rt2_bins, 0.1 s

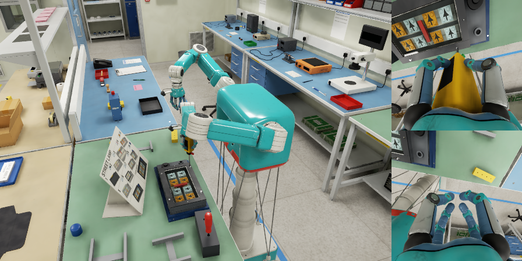R 300 -339 310, 0 0 -100, -55 -83 0, 17, tips 0 -15 123, 16 0 123, 0 15 123, -15 0 123. L 311 -67 221, 0 -1 -100, 52 -86 0, 35, tips 0 26 122, 24 0 122, 0 -22 122, -24 0 122. Base. Camera 598 1122 1071, -22 -82 -53, -96 28 -3

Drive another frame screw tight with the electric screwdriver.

0 128 128 128 128 128 128 221 128 128 128 128 128 128 128 128 128 128 128 128 128 128 128 128 128 128 214 128 128 128 128 128 128 128 128 128 128 128 128 128 128 128
